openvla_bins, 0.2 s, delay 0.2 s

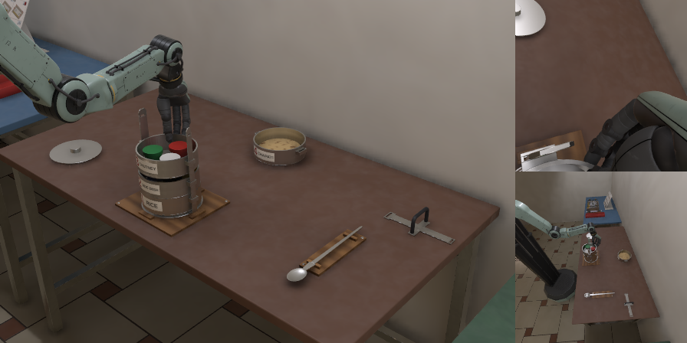R -243 -100 1867, 3 99 14, 4 -14 99, 0, tips 23 47 148, 32 63 149, 7 65 150, -16 60 146. Base. Camera 999, -2 -87 -49

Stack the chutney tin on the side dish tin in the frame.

129 129 128 128 128 128 0 128 128 128 128 128 128 128 128 128 128 128 128 128 128 128
